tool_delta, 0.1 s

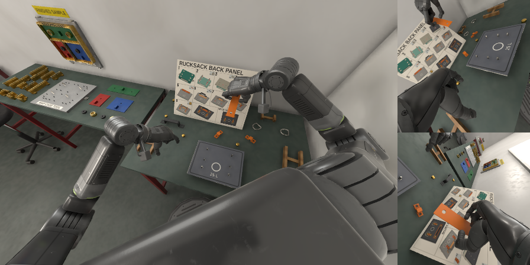R 160 399 454, 13 90 41, -95 -1 32, 17, tips 18 24 107, 17 68 108, 6 44 64, -10 42 58, -22 41 52. L -133 507 277, 0 100 0, -79 0 -61, 55, tips 15 1 125, 15 -94 126, 6 -44 74, -10 -40 66, -21 -39 59. Base. Head -23 55. Camera 1464, 0 82 57, 100 0 0

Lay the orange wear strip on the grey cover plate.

R532540496483496473485t500503498i501495498m500500500r500500500l500500500 L500500500500500500499t500500500i500500500m500500500r500500499l500500499 B500500500
